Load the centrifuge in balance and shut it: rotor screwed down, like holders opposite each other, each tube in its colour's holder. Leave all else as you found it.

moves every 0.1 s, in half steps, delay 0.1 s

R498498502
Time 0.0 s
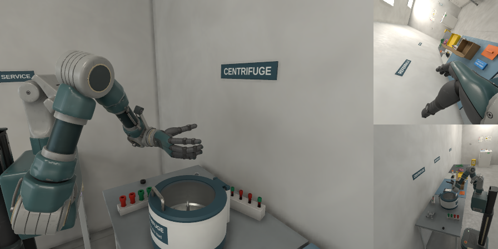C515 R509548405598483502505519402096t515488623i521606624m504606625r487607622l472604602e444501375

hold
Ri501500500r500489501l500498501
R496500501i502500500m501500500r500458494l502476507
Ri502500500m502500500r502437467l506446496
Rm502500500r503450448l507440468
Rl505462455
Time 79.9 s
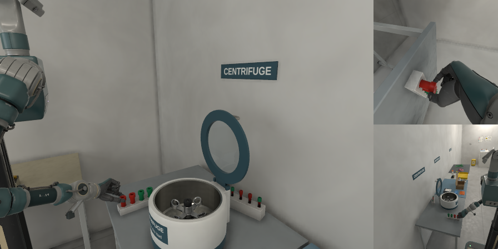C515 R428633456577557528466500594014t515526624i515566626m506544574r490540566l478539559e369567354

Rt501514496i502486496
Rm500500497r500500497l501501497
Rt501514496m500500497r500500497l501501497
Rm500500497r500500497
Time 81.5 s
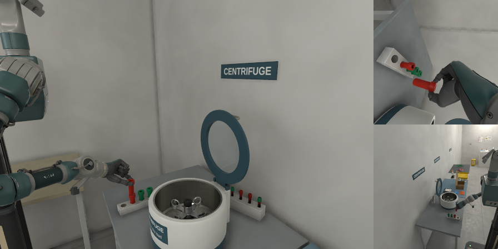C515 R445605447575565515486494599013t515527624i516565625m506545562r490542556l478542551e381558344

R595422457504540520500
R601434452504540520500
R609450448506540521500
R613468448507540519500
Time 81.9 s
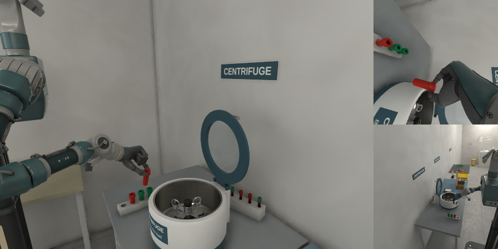C515 R466592436565576497515490598013t515527624i516565625m506545562r490542556l478542551e393554342

R613498448507538519500
R607524452505536518500
R588548461504528514500
R565558472501518509500
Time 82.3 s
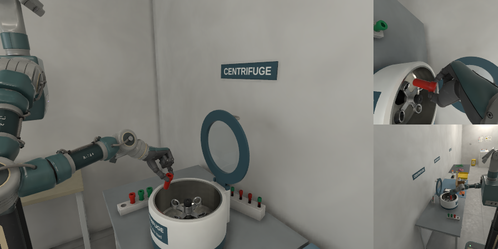C515 R488596426552584486541491591013t515527624i516565625m506545562r490542556l478542551e403555346

R539552483501508504500
R519536491
R506518495
hold
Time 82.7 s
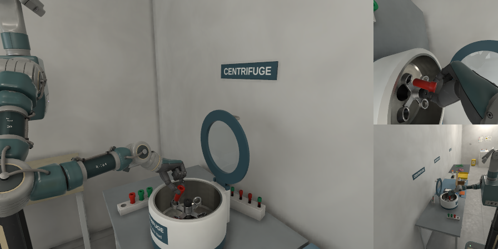C515 R494604423549586484544491589013t515527624i516565625m506545562r490542556l478542551e405557349

R497498501
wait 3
R496498501
hold
hold
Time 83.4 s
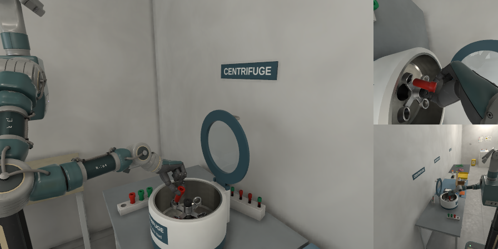C515 R494604423549585484544491589013t515527624i516565625m506545562r490542556l478542551e405557349

hold
R494508506502502501500
R493518510
R490522512
R489522509
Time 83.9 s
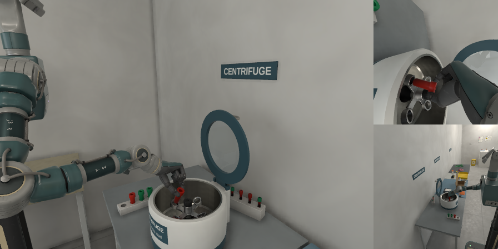C515 R493607425549586485545491589013t515527624i516565625m506545562r490542556l478542551e404560351

R484532510
R482540511
R481540513t502514496i501487496r500501500
R484534512
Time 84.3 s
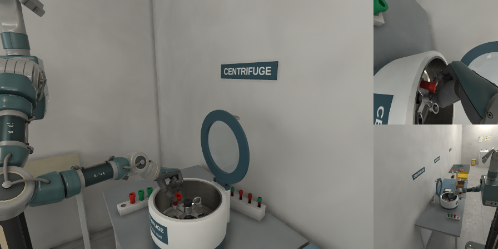C515 R491615427549586485545490589013t515527624i516565625m506545562r490542556l478542551e400564354

R487526508
R490516505
hold
hold
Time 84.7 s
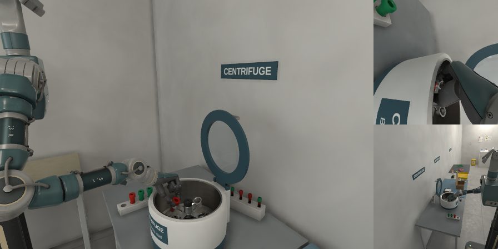C515 R489619428549586485545490589013t516527624i515565625m506545562r490543556l478542551e399566356

R497500501
hold
hold
hold
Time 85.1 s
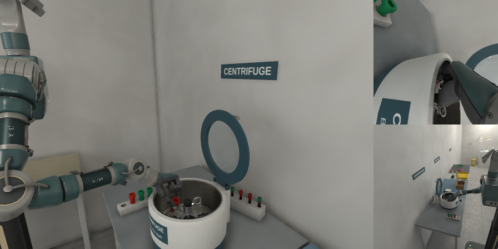C515 R489619428549586485545490589013t515527624i515565625m506545562r490543556l478542551e399566356

R498498499t501507499i501493499
Rt501500500i500499500
Rt500499500i500501500
R497498501t500498500i500501500
Rt500498500i500502500
Rt500497500i500502500
Rt500494500i500507500m500499504r500498503l500499503
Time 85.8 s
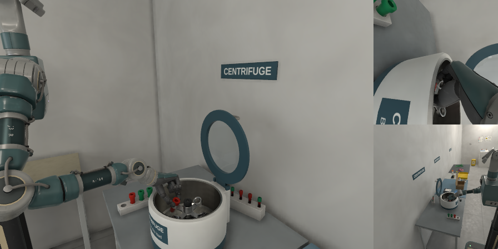C515 R489619428549586485545490589018t515524624i515568626m506545562r490543556l478542551e399566356

R497496501t500496500m500499506r500497504
R501482498m500500506r500498506l501498506
R503468497t500499500m500500506l500499503
R501460496m500500506
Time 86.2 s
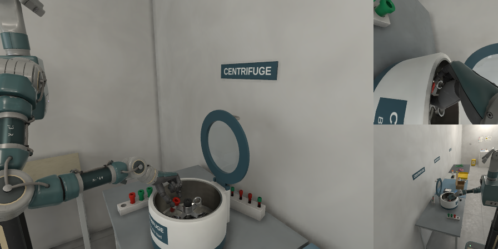C515 R490616427549586485545490589024t515520624i515574626m506544569r490540562l478540556e400565354

R496458499r500500502l500500502e505486485
R479452508501498503500r500500502e500486485
R459448525500496506500r500500502
R435452547502490513500r500500502l501500502
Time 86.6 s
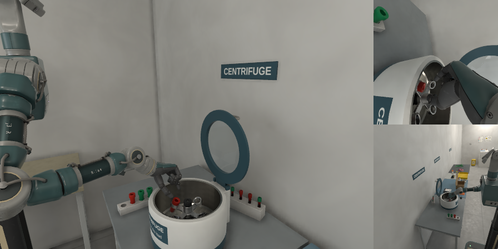C515 R486606429547587486544491590025t515519624i515574626m506544574r490540564l478540558e400562352

R419464563502486520500
R408482572503484524500m500500501
R403498576502482526500
R401518574502482528500
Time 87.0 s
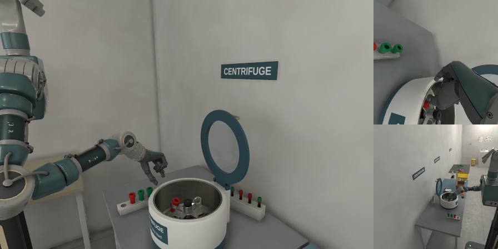C515 R467602443534594492534496594025t515519624i515574626m506544574r490540566l479540559e402563353

R404532570502482528500
R407550563504482528500
R413562550505482525500
R423568537502486520500e473524519
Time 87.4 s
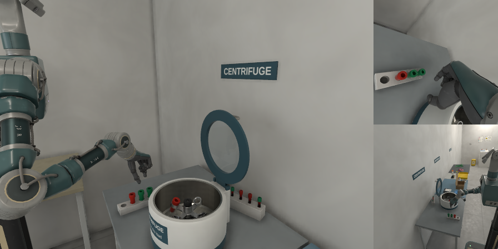C515 R448612456517599497522499598025t515519624i515574626m506544574r490540566l479540559e402568360

R438566524502492513500
R458552514502496507500
R473534506
R487516502
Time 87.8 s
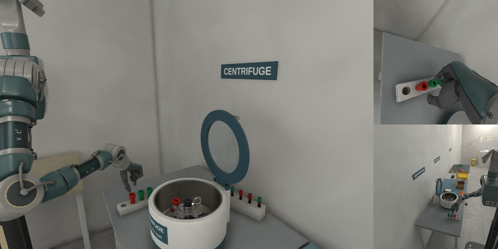C515 R438623460511599498518500598025t515519624i515574626m506544574r490540566l479540559e396572362

hold
hold
hold
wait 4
R498512506
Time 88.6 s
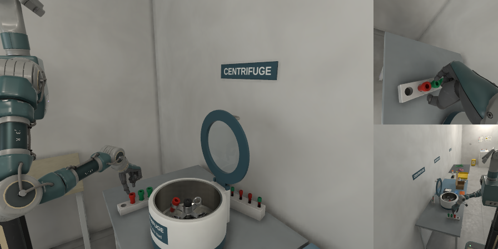C515 R437623460511599498518500598025t515519624i515574626m506544574r490540566l479540559e396572362

R497524510498498499500
R495532509
R496532507t500502500i500496500
R497530503t500505500i500494500
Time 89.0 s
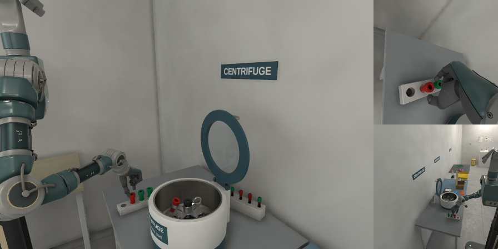C515 R437629461511599498517500599024t515520624i515574626m506544574r490540566l479540559e395573364

R497524501i500494500
Rt500504500i500494499
Rt500503500i500494499
R497500501t499503500i500495500
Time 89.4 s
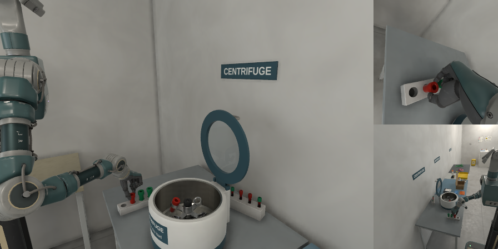C515 R437632461511599498517500599016t515525624i515566625m507544574r490540566l479540559e395574365

Rt500499500i500501500
Rt500505499i501496499m500500499r500500499
Rt501511498i502490497m500500497r500500497l500500497
Rt502514497i502487496
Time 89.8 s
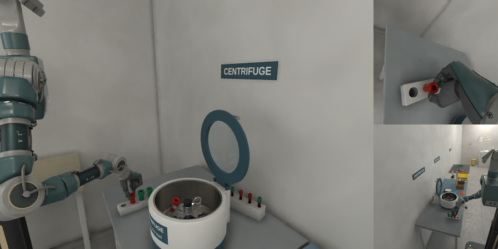C515 R437633461511599498517500599014t515526624i516565625m507544573r490540565l479540559e395574365

Rm500500497r500500497
Rt501513496i501486496m500500497r500500497l501501498
Rm500500497l501501498
Rm500500497r500500497l501501498
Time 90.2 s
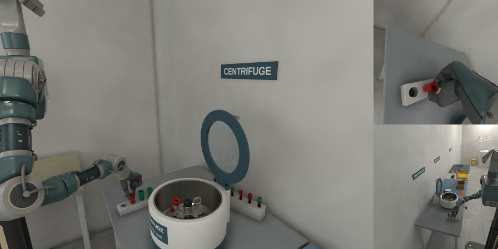C515 R437633461511599498517500599013t515527624i515565625m507544569r490540561l479541555e395574365

Rt501513497m500500497l500500498
R498496499m500500497r500501497l500500498
R498482499
R498466499i502487496m500500497l500501498
R499454497r499501498
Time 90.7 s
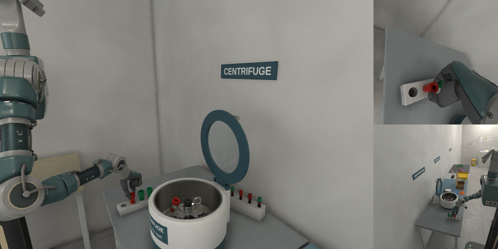C515 R437630461511599498517500599013t515526624i515564625m507544566r490541558l479541553e395573364

R501446492
R508432482m500501499r500501499
R518418470497500497500
R534406458494500492500
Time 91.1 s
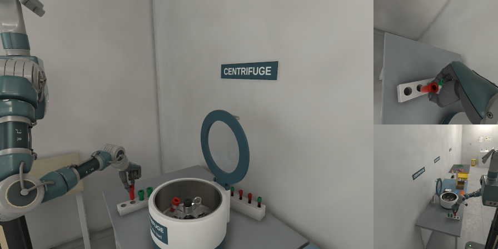C515 R439618458511599498517500599013t515526624i515564625m507545563r490542556l478542551e399569359

R549402451491500489500e542454461
R563408447490500486500
R574420446488500486500
R585434443488500486500
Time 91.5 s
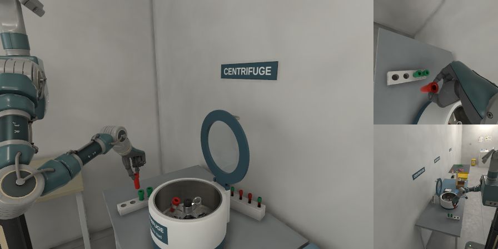C515 R450599447520598491517505598013t515526624i515564625m507545563r490542556l478542551e409558352

R594444442488500484500
R600458442488500484500
R602472442488500484500
R607488441488500484500e521472494
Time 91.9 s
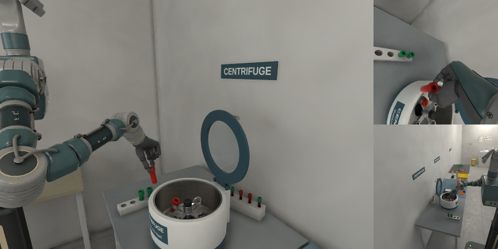C515 R471588434530594483518511598013t515526624i515564625m507545563r490542556l478542551e417547347

R607504441486500483500
R602526442488502484500
R595544446490502486500
R575558455493500489500
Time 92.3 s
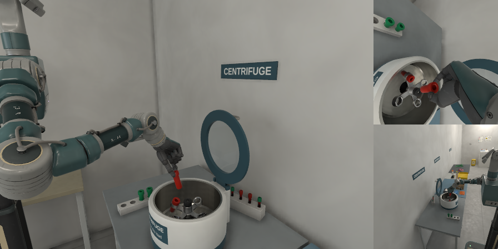C515 R494591422540588476521517596013t515526624i515564625m507545563r490542556l478542551e420545348

R553562464494500492500
R530554478
R514538488
R503518497
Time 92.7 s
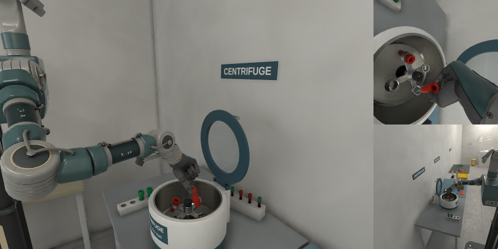C515 R506602415544586473521520596013t515526624i515564625m507545563r490542556l478542551e421549351

hold
hold
hold
hold
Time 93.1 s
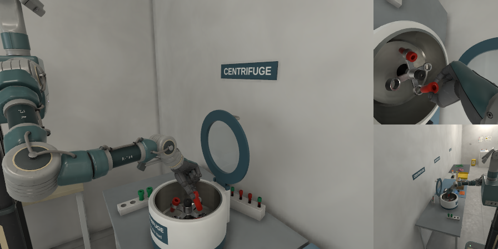C515 R506604415544586473521519596013t515526624i515564625m507545563r490542556l478542551e420549351

hold
R496498501
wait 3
R499510502496502501500
R504520501491502503500
R506524500491502501500
R508524496
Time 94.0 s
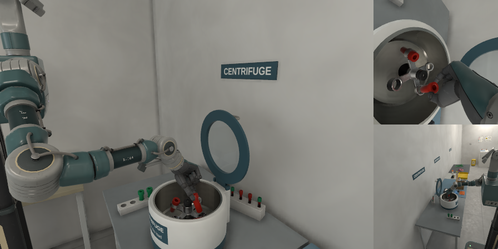C515 R507607414542585469522523595013t515526624i515564625m507545563r490542556l478542551e422551354

R507532492
R510536488500500500500
R512540489
R511536491
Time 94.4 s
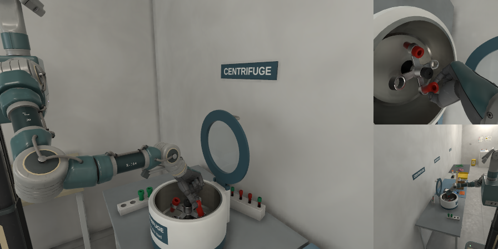C515 R509614413542585468523524594013t515526624i515564625m507545563r490542556l478542551e422554356

R507528492
R504516495
hold
hold
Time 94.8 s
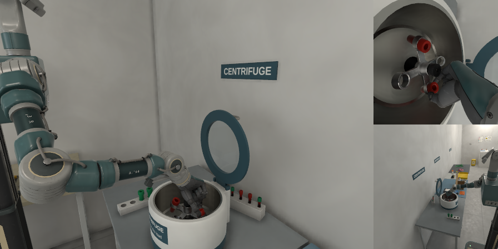C515 R511619411542585468523524594013t515526624i515564625m507545563r490542556l478542551e422555357

hold
hold
Rt500507499i501493499
R497498501t499500500i500499500
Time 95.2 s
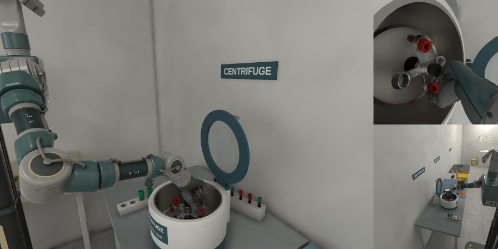C515 R511619411542585468523524594014t515526624i515564625m507545563r490542556l478542551e422555357

Rt500499500i500501500
Rt500499500i500502500
R497498501t500498500i500502500
Rt500498500i500503500
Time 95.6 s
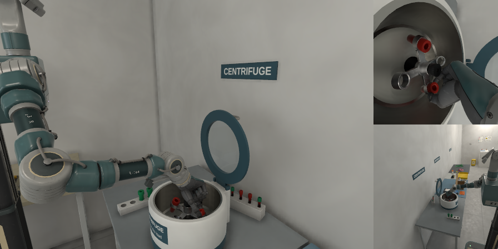C515 R511619411542585468523524594018t515524624i515567625m507545563r490542556l478542551e422555357

Rt500495500i500506500m500499504r500499504l500499501
R496494501t500496500i500506500m500498507l500498505
R492482504m500498507r500497504l500499504
R492466506i500502500m499500506r500499505l500499502
R489458509m499501504l500500502
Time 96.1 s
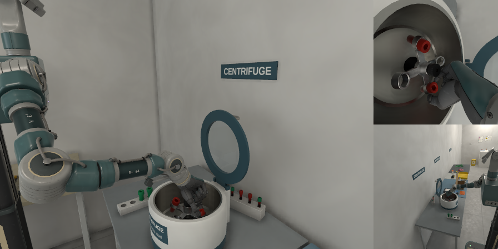C515 R511617412543585468523524594024t515520624i515573625m507543570r490540561l478540555e422554356

R484458516i500501500m500501503r500501503
R469456532501496498500r500500502
R451452549504490495500m500500501r500500502l500500502
R427456565507478490500e474494475
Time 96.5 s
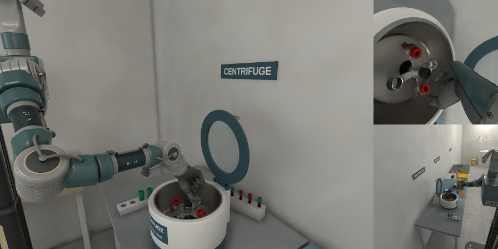C515 R506608416544584469521524595025t515519624i515574625m506544574r490540565l478540557e421551353

R411462577514466483500l501499502e465494470
R401474582515458480500e462494469
R396486583517456480500e464496474
R397500581517456480500e466500481
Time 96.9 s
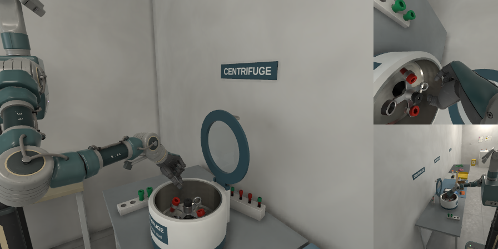C515 R488601433559580490499513599025t515519624i515574625m506544574r490540566l479539559e413551348

R397510581517456480500e470504488
R396522578517454480500e475508494
R397534574517454480500e484508497
R401550569517456480500e497506503
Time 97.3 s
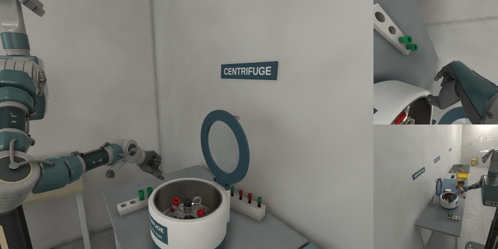C515 R467603450568570520468504595025t515519624i515574625m506544574r490540566l479539559e407553347

R407562563514460481500
R424572547511468485500
R444576533507478492500
R465562518505488497500
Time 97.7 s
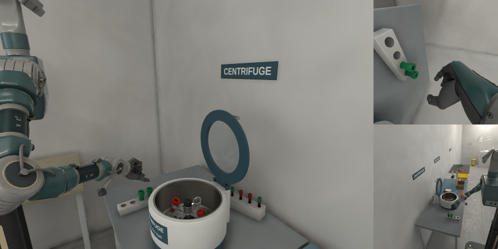C515 R450616463568558544446501584025t515519624i515574625m506544574r490540566l479539559e409556350

R481542509503496499500
R491522501
hold
R497498501
